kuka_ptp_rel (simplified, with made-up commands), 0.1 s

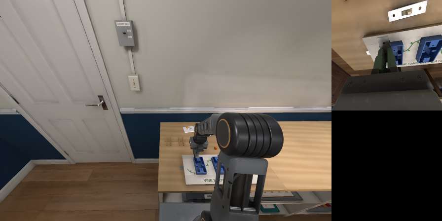R joints 4 19 122 0 38 -6, 436 -24 108, 1 0 -100, 4 -100 0, 8. Torso joints 488. Base. Camera 27 167 730, 80 0 -60, 1 -100 0

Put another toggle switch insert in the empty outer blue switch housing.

PTP_REL {A1 1.49, A2 -2.34, A3 3.76, A4 0.08, A5 -1.83, A6 -0.85}
GRIP(0.3)
